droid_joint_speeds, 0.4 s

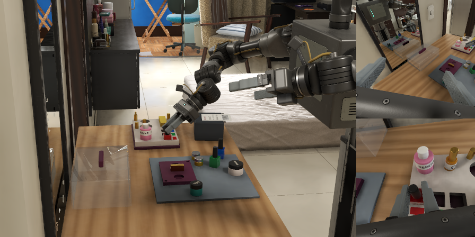R joints 57 56 -81 125 -26 -57 -78, 553 -249 910, 77 18 -61, 22 -98 0, 23. L joints 19 72 34 126 -70 17 -106, 460 394 1244, 71 -62 -32, -70 -61 -38, 110. Torso joints 744. Base. Camera 801 1455 1577, -16 -93 -34, -99 16 1

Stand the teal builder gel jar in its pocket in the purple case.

[0.26, -0.02, -0.08, 0.08, -0.38, -0.01, 0.42, 0.79, -0.01, -0.01, 0.01, 0.00, -0.01, 0.00, -0.01, 0.00, 0.002, 0.000, 0.000, 0.000]
